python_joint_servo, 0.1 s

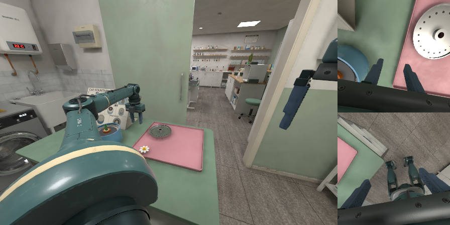R joints 143 6 -101 78 -38 97 -110, 350 33 377, 0 0 -100, 0 -100 0, 110. L joints 37 96 -37 62 94 -93 4, 292 712 119, -1 0 -100, 59 -81 -1, 47. Torso joints 370. Base. Head 54 24. Camera 83 75 472, 53 74 -41, 81 -59 0
right.servo_j([2.496, 0.104, -1.765, 1.366, -0.658, 1.698, -1.913])
right.gripper.move(0.110)
left.servo_j([0.640, 1.681, -0.642, 1.085, 1.641, -1.624, 0.076])
left.gripper.move(0.047)
torso.move(0.370)
base.move(0.000, 0.000, 0.000)
head.move(0.943, 0.427)

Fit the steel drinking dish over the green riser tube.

left.servo_j([0.702, 1.490, -0.496, 1.058, 1.409, -1.731, 0.147])
